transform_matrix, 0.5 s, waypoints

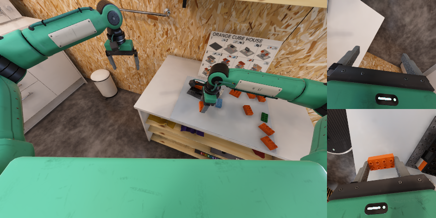R 491 -214 82, -1 0 -100, 99 -10 -1, 63. L 620 199 235, 0 0 -100, 0 100 0, 110. Base. Camera 127 1 574, 57 1 -82, 1 -100 0
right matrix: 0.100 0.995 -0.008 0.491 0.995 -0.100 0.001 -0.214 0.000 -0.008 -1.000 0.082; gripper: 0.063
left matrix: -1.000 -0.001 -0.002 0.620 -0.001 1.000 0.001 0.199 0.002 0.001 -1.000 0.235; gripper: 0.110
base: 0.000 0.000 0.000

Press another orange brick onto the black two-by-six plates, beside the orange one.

right matrix: -0.557 0.830 0.000 0.621 0.830 0.557 0.002 -0.230 0.002 0.001 -1.000 0.115; gripper: 0.053
left matrix: -1.000 -0.001 -0.002 0.621 -0.001 1.000 0.000 0.199 0.002 0.000 -1.000 0.235
